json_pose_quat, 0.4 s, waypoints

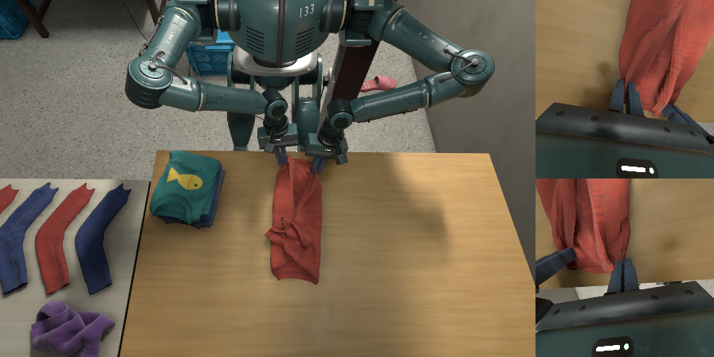R 348 15 19, 24 16 -96, 4 -99 -15, 3. L 382 118 21, 26 -15 -95, -4 -99 15, 6. Base. Camera 817 -41 859, -43 2 -90, 0 100 2
{"right": {"position": [0.348, 0.015, 0.019], "rotation": [0.079, -0.989, -0.011, -0.124], "gripper": 0.003}, "left": {"position": [0.382, 0.118, 0.021], "rotation": [0.077, 0.988, -0.009, 0.131], "gripper": 0.006}, "base": [0.000, 0.000, 0.000]}

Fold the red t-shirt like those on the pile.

{"right": {"position": [0.355, 0.015, 0.041], "rotation": [0.087, -0.988, -0.010, -0.124], "gripper": 0.000}, "left": {"position": [0.388, 0.118, 0.040], "rotation": [0.084, 0.988, -0.014, 0.129], "gripper": 0.000}}
